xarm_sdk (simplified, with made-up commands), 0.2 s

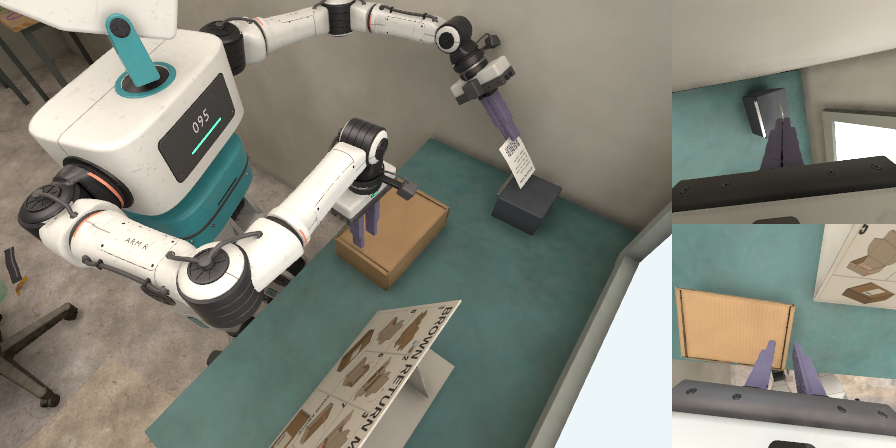R 446 13 152, 0 0 -100, -38 -92 0, 30. L 692 352 196, 68 -28 -68, 63 -26 73, 0. Base. Camera 590 -420 826, -25 53 -81, 94 34 -7
right.set_servo_cartesian([445.6, 12.7, 152.3, -180.0, -0.1, -22.4])
right.set_gripper_position(199)
left.set_servo_cartesian([691.7, 352.0, 195.9, 133.0, -0.2, 67.6])
left.set_gripper_position(2)
base.move(0.0, 0.0, 0.0)

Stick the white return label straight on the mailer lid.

right.set_servo_cartesian([445.5, 12.8, 152.3, -180.0, 0.0, -22.4])
left.set_servo_cartesian([691.7, 352.1, 195.6, 133.0, -0.2, 67.6])
left.set_gripper_position(1)
